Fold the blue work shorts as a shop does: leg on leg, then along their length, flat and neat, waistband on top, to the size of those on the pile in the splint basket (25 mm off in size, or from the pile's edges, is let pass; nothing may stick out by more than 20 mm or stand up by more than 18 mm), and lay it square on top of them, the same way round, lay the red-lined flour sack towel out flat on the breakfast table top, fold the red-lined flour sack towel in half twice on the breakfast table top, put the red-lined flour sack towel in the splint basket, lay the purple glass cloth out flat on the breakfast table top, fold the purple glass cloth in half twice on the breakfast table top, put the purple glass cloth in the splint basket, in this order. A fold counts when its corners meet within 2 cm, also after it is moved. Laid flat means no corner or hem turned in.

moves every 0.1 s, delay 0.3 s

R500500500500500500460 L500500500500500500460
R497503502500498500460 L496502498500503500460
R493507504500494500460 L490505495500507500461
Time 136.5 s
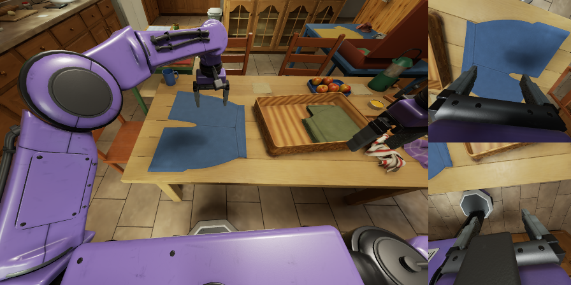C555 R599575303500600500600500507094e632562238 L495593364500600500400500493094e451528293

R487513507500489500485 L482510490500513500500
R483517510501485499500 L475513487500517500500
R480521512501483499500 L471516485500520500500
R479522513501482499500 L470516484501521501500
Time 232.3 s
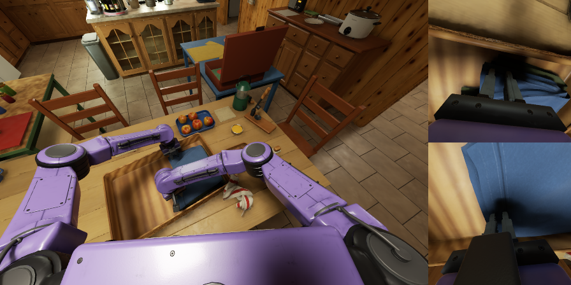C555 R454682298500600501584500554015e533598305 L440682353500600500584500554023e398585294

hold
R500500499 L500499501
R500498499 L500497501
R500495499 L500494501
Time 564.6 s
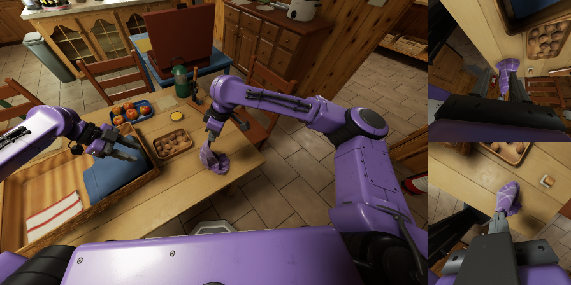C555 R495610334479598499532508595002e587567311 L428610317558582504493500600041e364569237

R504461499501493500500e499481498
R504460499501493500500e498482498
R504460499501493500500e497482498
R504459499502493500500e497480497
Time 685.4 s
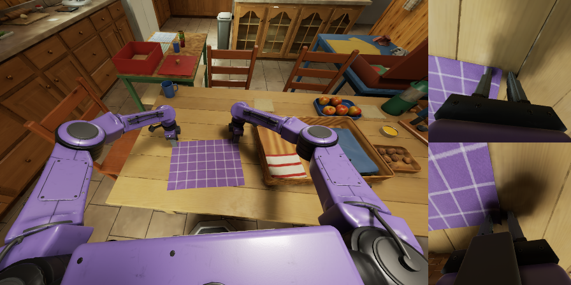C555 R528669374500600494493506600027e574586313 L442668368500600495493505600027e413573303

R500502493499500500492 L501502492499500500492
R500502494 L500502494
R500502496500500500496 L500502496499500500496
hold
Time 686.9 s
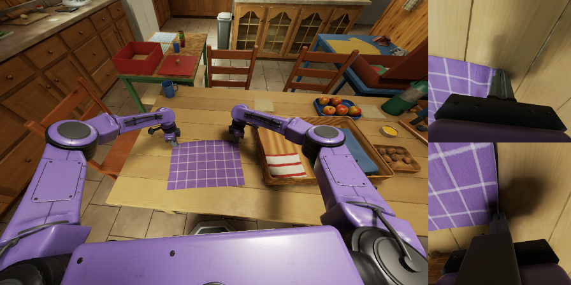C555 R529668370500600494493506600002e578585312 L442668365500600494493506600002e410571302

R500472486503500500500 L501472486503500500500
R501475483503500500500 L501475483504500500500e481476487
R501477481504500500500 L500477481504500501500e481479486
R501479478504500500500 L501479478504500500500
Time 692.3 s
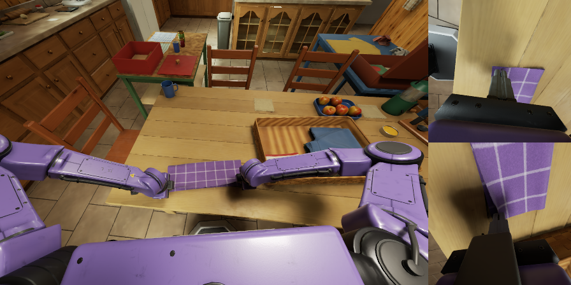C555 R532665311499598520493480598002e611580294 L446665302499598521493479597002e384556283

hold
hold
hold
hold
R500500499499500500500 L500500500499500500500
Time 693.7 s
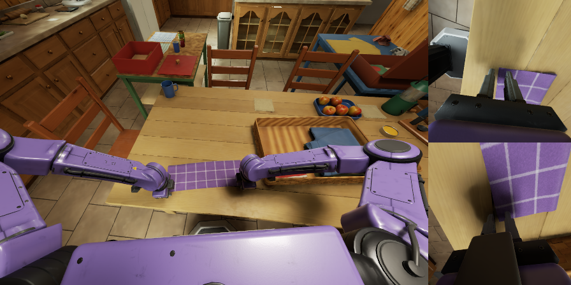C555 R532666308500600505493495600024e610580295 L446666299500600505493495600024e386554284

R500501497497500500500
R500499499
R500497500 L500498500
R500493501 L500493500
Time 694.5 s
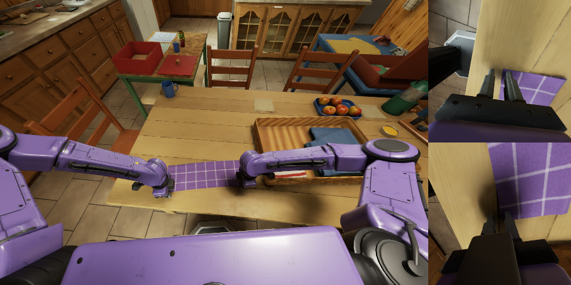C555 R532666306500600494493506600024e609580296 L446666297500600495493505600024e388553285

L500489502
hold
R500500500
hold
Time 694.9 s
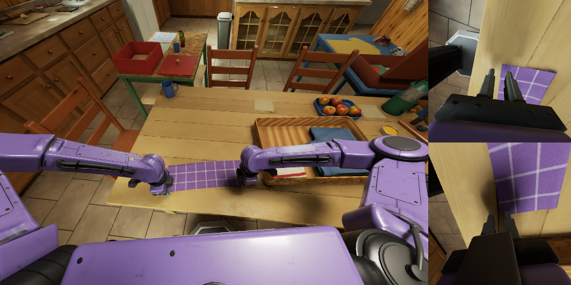C555 R532659307500600495493505600024e610576296 L446659298500600495493505600024e386550282

hold
R494494499500504499520 L499496503500504500520
R486489499501509499500 L498492506500509499500
R477481499501516499500e484494515 L498487511500516499500
R470478499501519499500 L497486512500519499500
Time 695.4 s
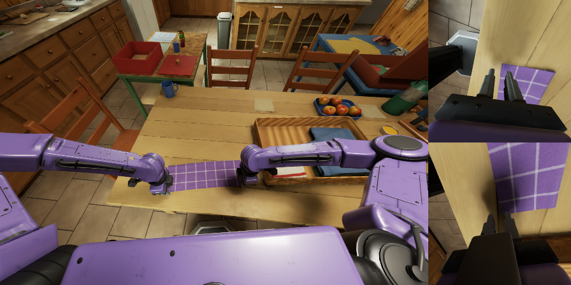C555 R532659307500600495493505600024e610576296 L446659298500600495493505600024e385549282

R467477499500522499500 L497485514501522499500
R466479499501522499500 L498486514501522499500
R465483499501522500500 L498488515501522499500
R464487498501522500500e466490519 L498490516501522499500
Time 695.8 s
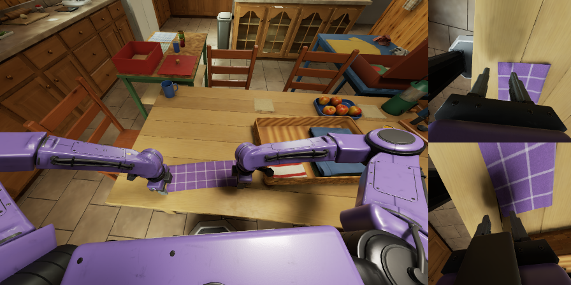C555 R526653306501600495509505600044e605573300 L446655301500600495509505600044e384548280

R463493498501522500500e465494518 L499493516500522499500e498504500
R463497498501522500500e464497516 L499496516500522499500
R462499498501522500500e460496515 L499498516500522499500
R461499498501522500500e460495513 L499498517500522498500
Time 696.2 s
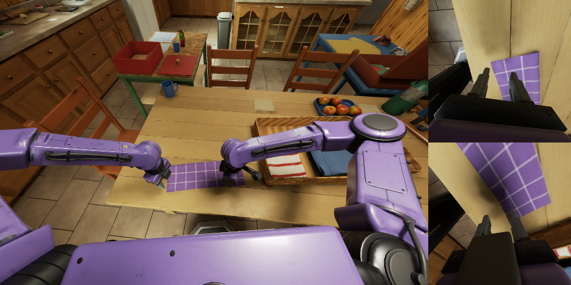C555 R514647306501600496535503594044e594568308 L445651306500600496535503594044e384546278

R460499498501522500500e457495511 L500497518500522498500
R460501498501522500500e458497509 L500499518500522498500e502505505
R459500498501522500500e458497507 L500498518500522498500e502504505
R458499498501522500500e457496505 L500498517500522498500e502503506
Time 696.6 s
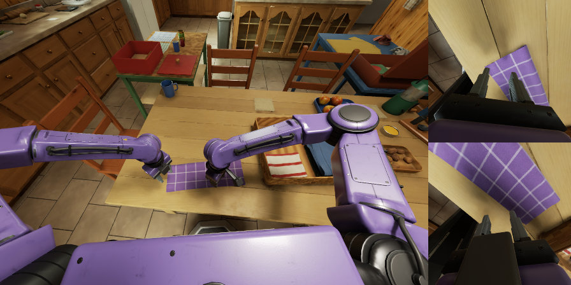C555 R500646305500600497559502581044e580566313 L444649312501600496559503581044e383548278

R458501497501522500500e455497502 L500500516500522499500
R456501498502522500500e456498500 L499500515501522499500
R455501498502522500500e453498497 L499500515501522498500
R453502498503521499500e450500494 L499501514501521497500
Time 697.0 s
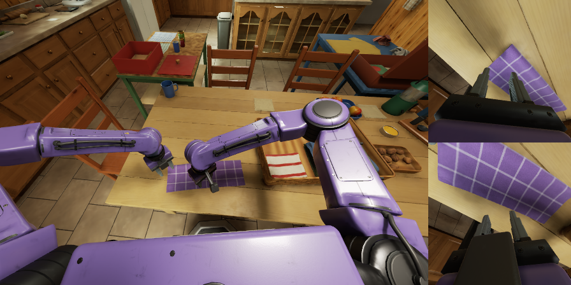C555 R486646304501600498578501562044e565565316 L444649318502600495578501562044e384551280

R452507498503520498500 L500505513501520496500
R452512499504519498500 L500509511501518496500
R452517500504518497500e446509482 L499512510501517496500
R454519500504516498500e447514479 L499513509501516496500
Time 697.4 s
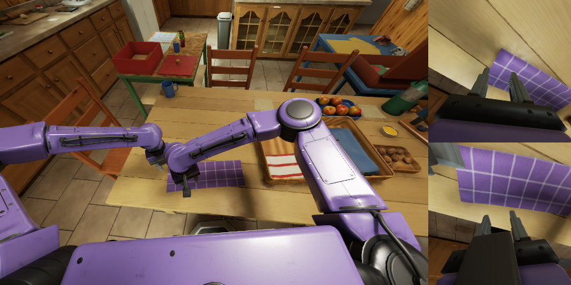C555 R470647303502600500592498539044e548565315 L444649323503600496592499540044e384553282

R463517500504513498500e458516481 L500512507501513496500
R474513500503509499500 L500509505501509497500
R486507500
hold
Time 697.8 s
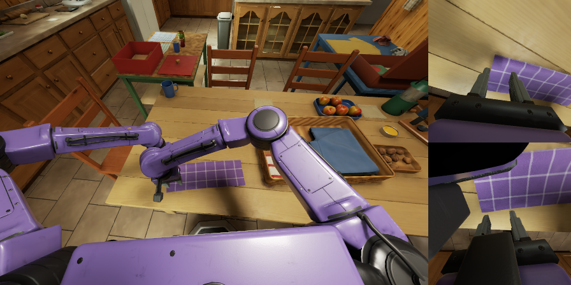C555 R454652303506600504598493518044e528567309 L444653327506600495598495519044e384557283

hold
L500500500500500500500
hold
hold
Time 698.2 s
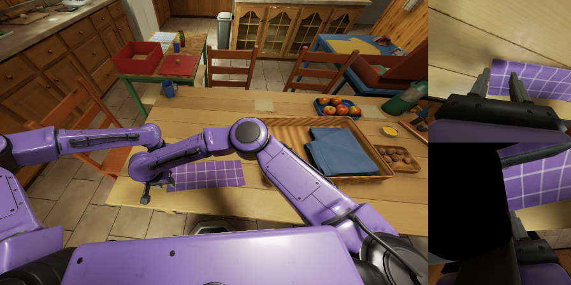C555 R446655303508600506599492509044e521571305 L444655328508600496599492511044e384559283

hold
Re503513502
Re507526503
Re511538503
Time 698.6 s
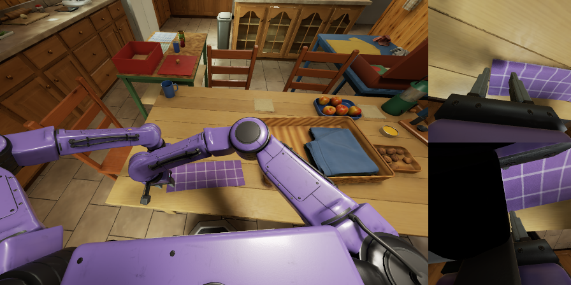C555 R446655303507600506599492510044e521571305 L444655328508600496599492511044e384559283

Re510542500
Re509542497
Re506541493
R500503500e504530493 L500502499
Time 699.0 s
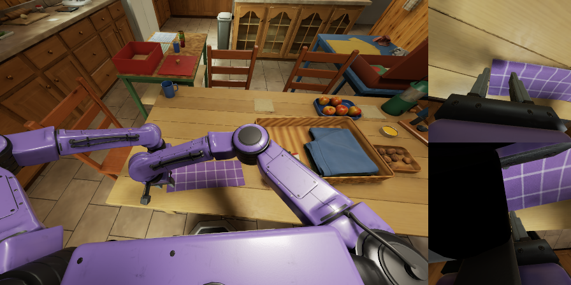C555 R446655303507600506599492510044e523578306 L444655328508600496599492511044e384559283

R499507500e500520493 L499506499
R498512500e497510495 L498512500
R496515500e496509494 L497516500
R497518500e495509494 L497518500
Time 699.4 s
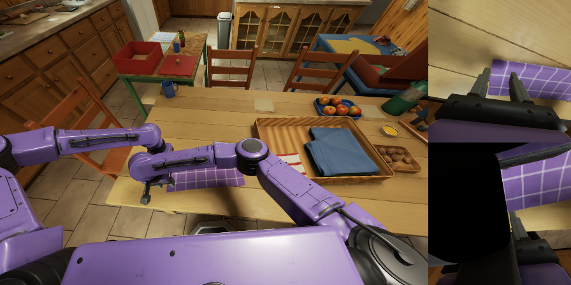C555 R446656303507600505599492510044e526591304 L444655328508600496599492511044e384559283

R497518500e496508494 L497518500
R498519499e497509494 L498518500
R499518500e497510494 L499519500
R500517499e498508495 L500517499
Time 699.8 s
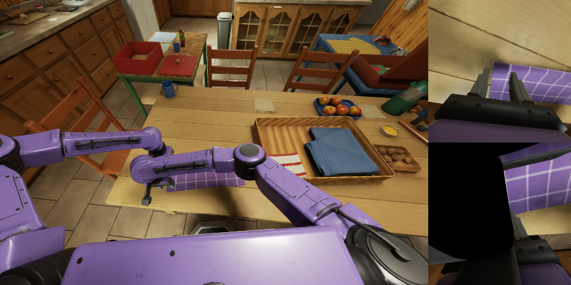C555 R445661303508600506599492510044e525595302 L443661328509600495599492511044e384562284

R500512500e499505497 L500512500
R500507500 L500507500
R500503500
hold
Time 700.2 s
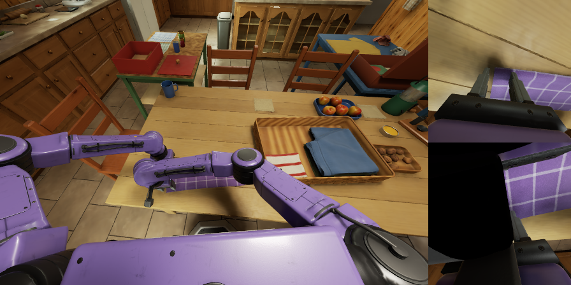C555 R445667303507600506599492510044e524598300 L442667328508600495599492511044e385565285

hold
R501502500500501499492 L501503500500500499492
R502502500 L502503500
R504503500500500499500 L505503500500501499492
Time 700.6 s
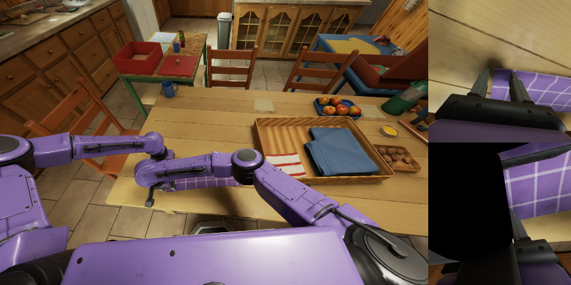C555 R445668303507600506599493510044e523599300 L442668329508600496599493511044e385565286

R506502501500500500492 L507503500
R508503501 L509502500499501499492
R510502501500500499492 L511503501
R510502502 L510502501499500499492
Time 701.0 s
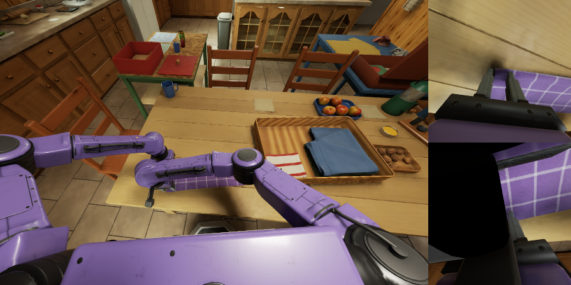C555 R445668303507600506599492509036e524599300 L442668329508600496599493511030e386565287

R508502502500500499492 L508503501
R506502502 L506503501500500499494
R504503502500500500495 L504503501
L503503500500500499496
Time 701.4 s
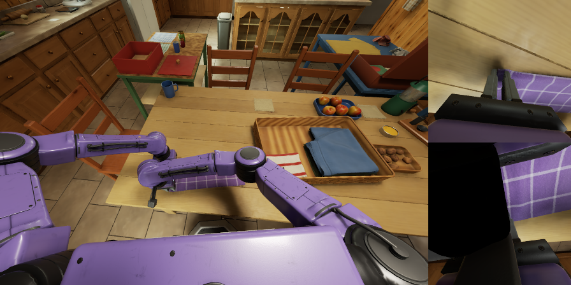C555 R448668303507600506599492509013e526598302 L445668329508600496599493511015e387565288

R502503501500500500497
L500503499499500500497
hold
hold
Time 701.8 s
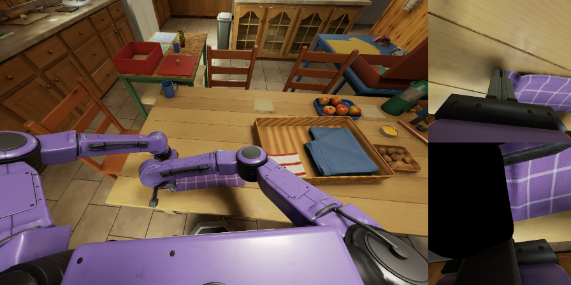C555 R449668303507600506599493509005e527598302 L446668329509600496599492510004e388565289

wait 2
R501500501 L499500500
R502497501 L498496500
R502492501e502499502 L498490500
R502488501 L499485500
R502485500 L500482500
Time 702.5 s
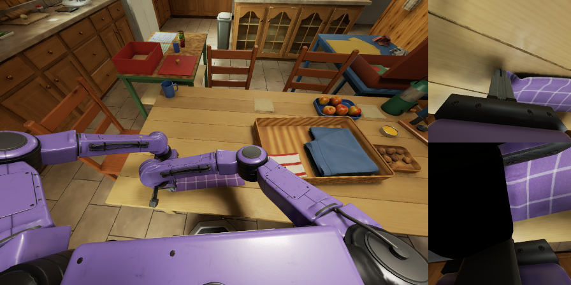C555 R449668303507600506599492509005e527598302 L446668329509600496599492510002e388565289

R503485500 L501482499
R504485500 L501483500
R505485500 L502483500500500501500e498494497
R506485500 L504483501
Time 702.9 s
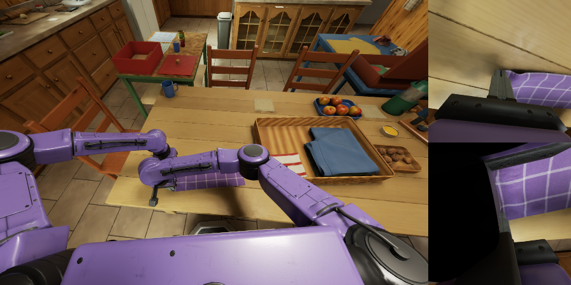C555 R450664303507600506599492509005e529597303 L446664329508600495599492510002e387563287

R506486500e508495505 L505484501
R505488500e507497504 L505487500
R504492500 L503491500
R503496500 L502495500
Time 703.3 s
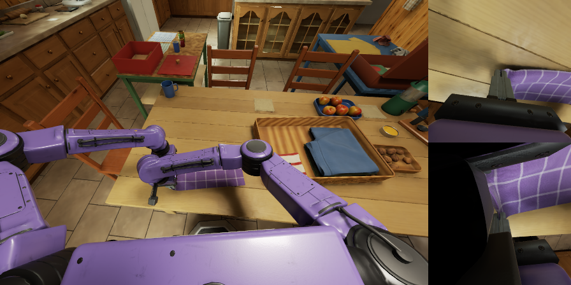C555 R451659303507600506599492509005e531594305 L447657329508600496599493511002e386560286

R501498500
hold
hold
hold
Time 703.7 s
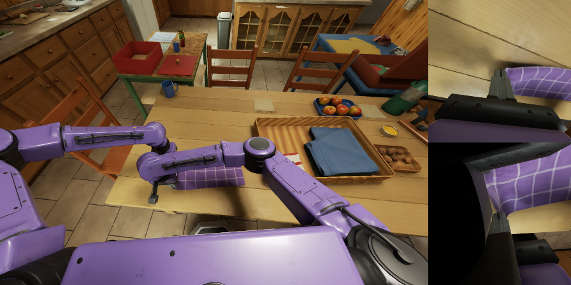C555 R453656303507600506599492509005e532593306 L448654329508600496599493511002e386558285

R502495500500500501500 L502495500
R505489501 L505489501500500501500
R509482501 L509481501
R513479501499500501500e514490508 L513477501
R516477501e517490509 L515476501500500501500
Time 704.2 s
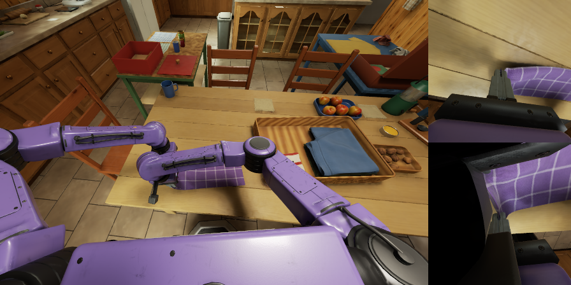C555 R453655303507600506599492509005e532593307 L448653329508600495599493511002e386558286

R517478501499500501500e520490509 L517477502
R518480501500500501500e519488509 L518479502
R519481502e520489508 L520479502500500501500
R521482502e521491507 L521480502
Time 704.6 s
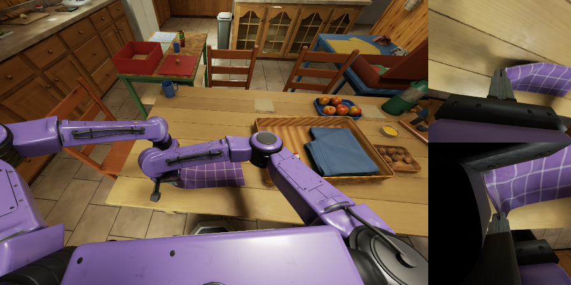C555 R457649304505600506599494509005e537589310 L452646329507600496599494510002e388554286

R522483502 L523481502500500501500
R523485502500500501500 L524484503500500501500
R523487502 L525486503500500501500
R524489502e525494504 L526488503500500501500
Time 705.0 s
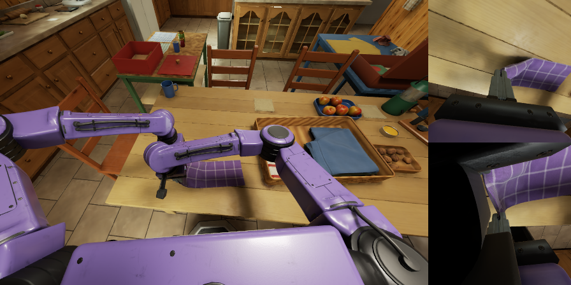C555 R463642305504600506599495509005e544585313 L459639330506600496599495510002e393550289

R525491502499500501500e527496503 L526490502500500501500
R525493502e526500501 L527492502500500501500
R525495502499500501500 L528493502500500502500
R526495502500500501500 L528495503e525498512
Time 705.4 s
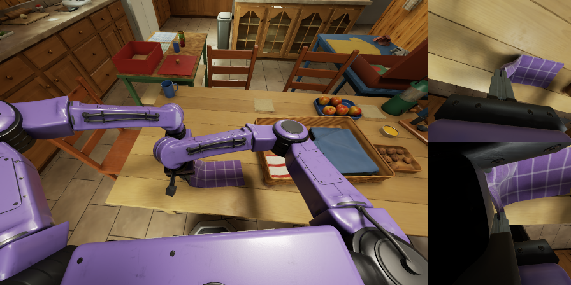C555 R471637305503600506599496509005e553582315 L467634331504600495599496510002e399546292

R526497502500500502500 L528496503500500502500e525500511
R526497502 L528497503
R526499502499500501500 L528498503500500501500
R526500502e528502495 L529500502
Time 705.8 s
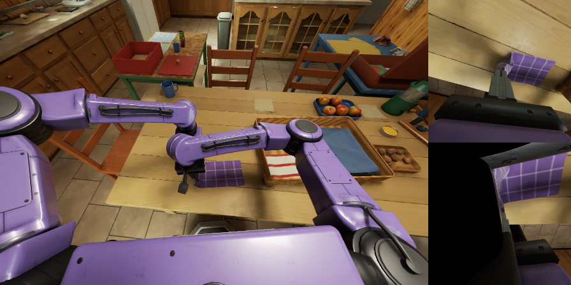C555 R480635306502600505600498509005e562582315 L477631332502600495599498510002e408544296

R526502502e528503494 L529502503
R526504502e527504493 L529504503
R525505502e526505492 L527506503
R521505501500500500500 L522505502
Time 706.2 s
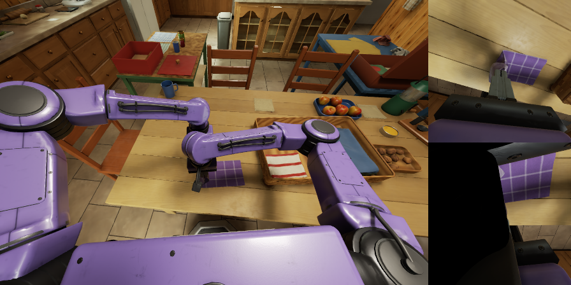C555 R489634307500600505600500509005e573582314 L487630333501600495599500510002e417544300

R515504501 L516504501
hold
L503501501
hold
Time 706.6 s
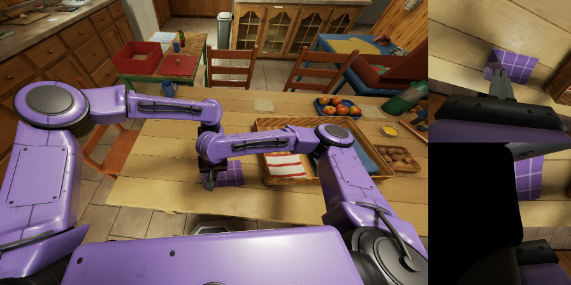C555 R498635308500600505600500509005e582584311 L496632334501600494599500510002e425546302

hold
hold
hold
hold
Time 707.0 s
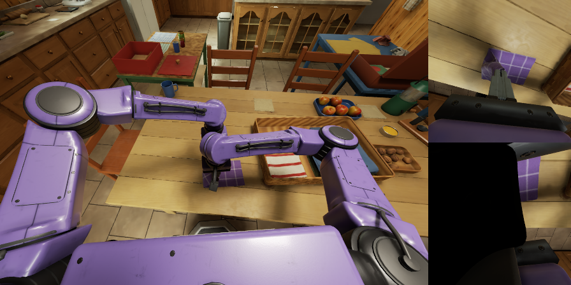C555 R500636308500600505600500510005e584584311 L498633334501600495599500510002e427547303

hold
R504501500 L504501500500500501500
R510503500500500501500 L510503501
R516506501 L517506501
R520508501500500502500 L521508502500500501500
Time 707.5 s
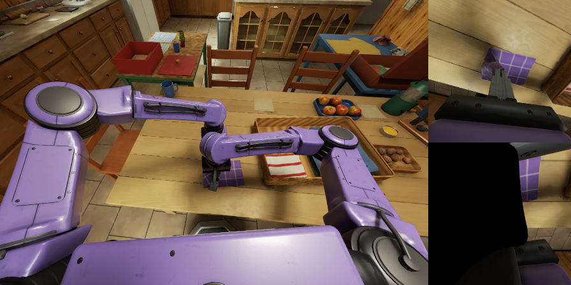C555 R500636308500600505600500510005e584584311 L498633334501600495599499510002e427547303

R521509502e523509487 L523510502500500502500
R520510501499499502500 L522511502
R519511502 L522512502501500502500
R519513501 L521513502
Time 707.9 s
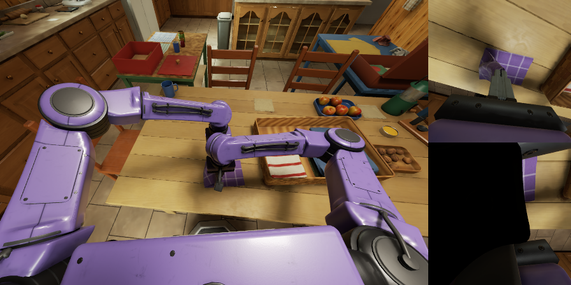C555 R503637309499600505600500510005e589585308 L502634334500600494599501510002e433548304

R518514501500500501500 L520515502501500501500
R518515501500500502500 L519516502500500501500
R516516501e519510483 L517517502500500502500
R515517501500500502500e516511483 L516518502
